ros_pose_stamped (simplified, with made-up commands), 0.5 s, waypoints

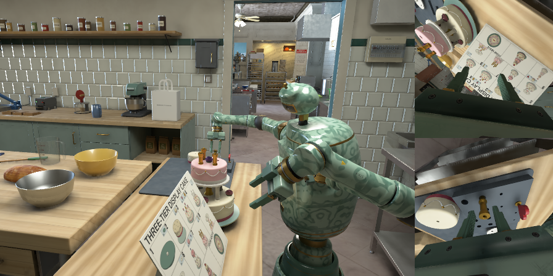R 453 -571 84, 6 39 -92, -99 16 0, 39. L 358 432 271, 59 -42 -69, 9 89 -46, 65. Base. Camera 488 1198 637, 1 -97 -26, -100 -1 1
right_pose: {position: {x: 0.4526, y: -0.5713, z: 0.0840}, orientation: {x: -0.635, y: 0.746, z: 0.130, w: 0.152}}
right_gripper: {position: 0.0387}
left_pose: {position: {x: 0.3578, y: 0.4324, z: 0.2710}, orientation: {x: -0.033, y: 0.919, z: -0.237, w: 0.312}}
left_gripper: {position: 0.0655}
base: {forward: 0.0000, left: 0.0000, turn_left: 0.000}

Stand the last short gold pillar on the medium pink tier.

right_pose: {position: {x: 0.4525, y: -0.5713, z: 0.0844}, orientation: {x: -0.635, y: 0.748, z: 0.124, w: 0.148}}
right_gripper: {position: 0.0000}
left_pose: {position: {x: 0.3582, y: 0.4321, z: 0.2711}, orientation: {x: -0.033, y: 0.919, z: -0.237, w: 0.312}}
left_gripper: {position: 0.0652}
base: {forward: 0.0000, left: 0.0005, turn_left: 0.000}
